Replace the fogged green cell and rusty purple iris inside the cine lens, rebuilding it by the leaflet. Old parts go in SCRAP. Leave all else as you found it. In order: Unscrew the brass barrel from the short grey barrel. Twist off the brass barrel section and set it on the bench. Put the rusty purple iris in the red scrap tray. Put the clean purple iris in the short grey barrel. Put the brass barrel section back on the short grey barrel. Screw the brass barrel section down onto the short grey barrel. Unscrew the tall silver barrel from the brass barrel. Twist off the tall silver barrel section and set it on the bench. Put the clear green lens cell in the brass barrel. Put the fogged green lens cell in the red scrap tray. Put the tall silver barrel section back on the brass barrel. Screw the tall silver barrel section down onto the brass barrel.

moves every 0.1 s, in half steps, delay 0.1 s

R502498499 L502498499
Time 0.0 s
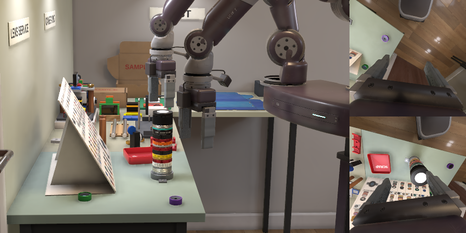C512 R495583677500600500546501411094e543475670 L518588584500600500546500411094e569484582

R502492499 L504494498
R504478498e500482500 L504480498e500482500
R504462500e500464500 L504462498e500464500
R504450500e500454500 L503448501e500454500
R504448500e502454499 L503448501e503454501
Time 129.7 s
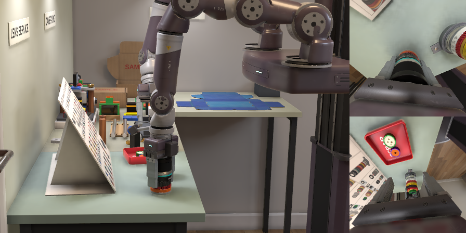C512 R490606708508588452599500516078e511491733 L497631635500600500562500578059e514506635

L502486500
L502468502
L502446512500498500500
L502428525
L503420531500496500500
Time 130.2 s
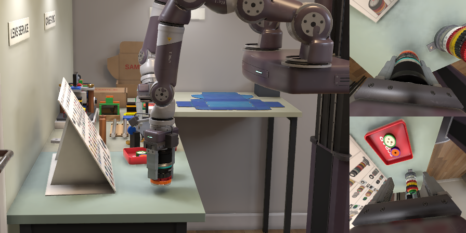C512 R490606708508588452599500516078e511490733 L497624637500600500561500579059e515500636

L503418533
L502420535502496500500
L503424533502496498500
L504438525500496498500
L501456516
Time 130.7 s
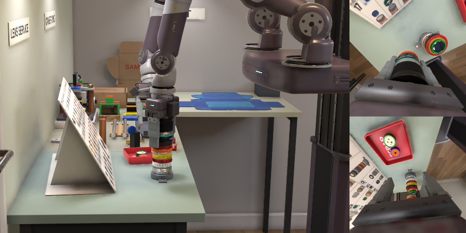C512 R490606708508588452599500516078e511491733 L497604645500600500559500581059e522482642

L501478508500498500500
hold
hold
hold
L502496500
hold
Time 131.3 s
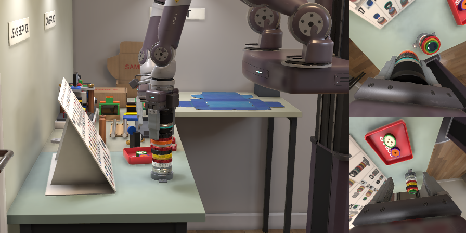C512 R490606708508588452599500516078e511491733 L497600647500600500558500581059e524478644

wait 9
L503496509
L502498523500498500500
L503498543500494502500
L505498559502492500500
L505498568502492500500
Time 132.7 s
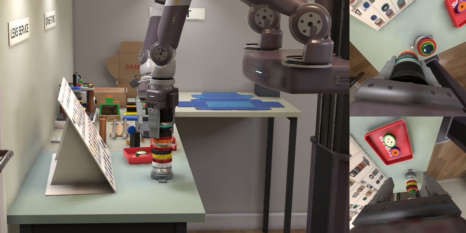C512 R490606708508588452599500516078e511491733 L497601652500600500556500583059e525479647

L504498565502494500500
L502498549500494500500
L503496531
L504496515
hold
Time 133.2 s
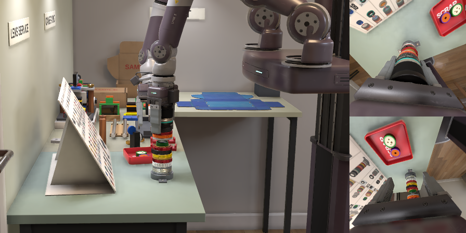C512 R490606708508588452599500516078e511491733 L497601666500600500552500586059e526480657

hold
hold
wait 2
L500508498500498500500
L500516498500496500500
L500518498502496502500
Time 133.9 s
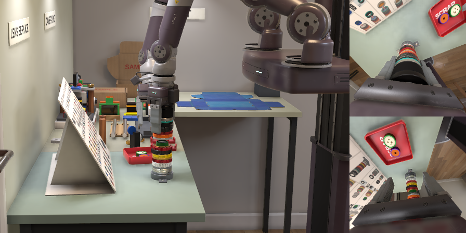C512 R490606708508588452599500516078e511491733 L497601667500600500551500586059e526481657

L500514498502498502500
L502512498
L502510498
hold
hold
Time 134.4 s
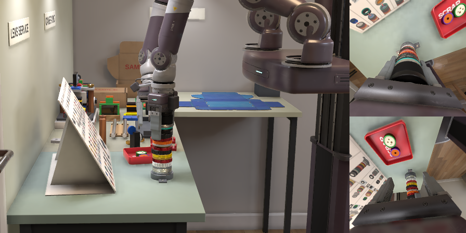C512 R490606708508588452599500516078e511490733 L497606667500600500550500587059e524484658

hold
L500502498500530500500
L502502498500564502500
L502502498500592502500
L500502498500606500500
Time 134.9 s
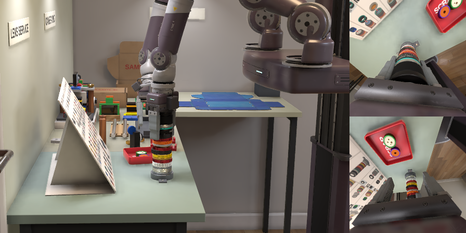C512 R490606708508588452599500516078e511491733 L497606667500600500567500574059e524484658

L500502498500614500500
L500502498500616502500
L500502498500616502500
L501502496500616502500
L501502496500616502500
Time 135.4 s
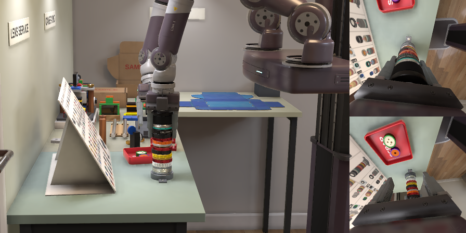C512 R490606708508588452599500516078e511491733 L498606667500600500599500484059e524485658

L500502498498616502500
L500502498498614502500
L498502498500616502500
L498502498500616502500
L498502498499616504500
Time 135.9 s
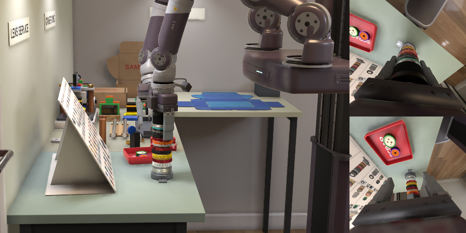C512 R490606708508588452599500516078e511491733 L498606667501600500537500407059e524485658

L498502498499616504500
L498502498499616504500
L498502498499616504500
L498502498499616504500
L498502500499616504500
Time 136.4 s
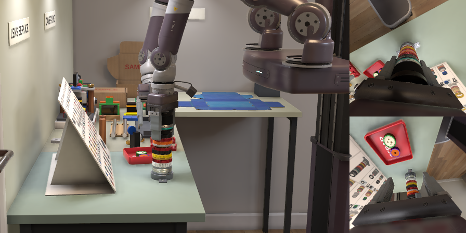C512 R490606708508588452599500516078e511491733 L498606667501600500439501421059e524485657

L498502500499616504500
L498502500499616504500
L498502500501614504500
L498502500502614502500
L498502500500616502500e494500501
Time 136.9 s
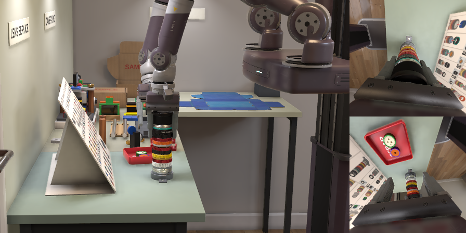C512 R490606708508588452599500516078e511491733 L498606667501600500401501511059e525485658

Re500500500 L500502500501616504500
L500502500501616504500
L500502500502614502500
L500502500502612502500
L500502500502600502500
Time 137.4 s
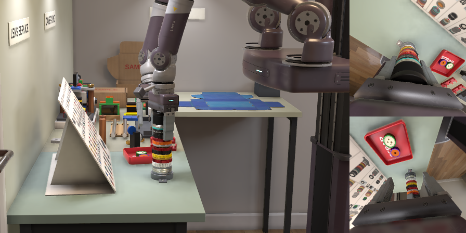C512 R490606708508588452599500516078e511491733 L498606667500600500459501591059e524485658

L500502500502582502500
L500502500502548502500
L500502498502518502500
hold
hold
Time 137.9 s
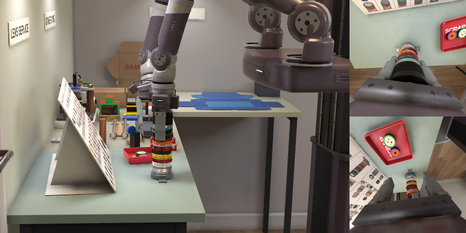C512 R490606708508588452599500516078e511491733 L497606667500600500516500599059e524485658

L500502500500500500510
hold
L503502494
L505498497502500502500
L504496499
